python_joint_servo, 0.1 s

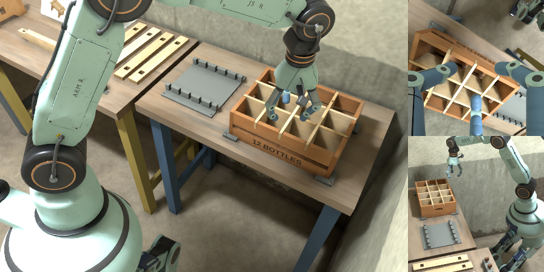R joints 53 20 88 9 66 -137, 308 -406 226, 1 -1 -100, 17 99 0, 59, tips 0 -38 147, 33 19 147, -32 19 146. Torso joints 223. Base. Camera -308 -462 822, 59 27 -76, 39 -92 -3
arm.servo_j([0.932, 0.349, 1.538, 0.154, 1.147, -2.391])
arm.gripper.move(0.059)
arm.move_thumb(0.000, -0.038, 0.147)
arm.move_index(0.033, 0.019, 0.147)
arm.move_middle(-0.032, 0.019, 0.146)
torso.move(0.223)
base.move(0.000, 0.000, 0.000)

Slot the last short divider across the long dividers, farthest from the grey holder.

finish()
